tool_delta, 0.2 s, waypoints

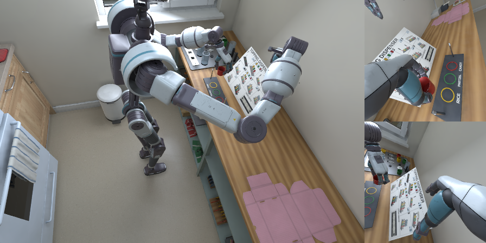R 576 783 928, 1 100 0, 34 0 94, 119, tips 21 -14 152, 30 130 154, 6 130 155. L 352 1009 1147, 0 100 0, -80 0 60, 45, tips 21 -24 153, 30 -88 154, 5 -89 154. Base. Camera 2012, 6 83 56, 100 -7 0

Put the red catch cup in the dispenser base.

R500500500t500500500i500500500 L544468501500500498485t501488498i500508498m500505499 B500500500
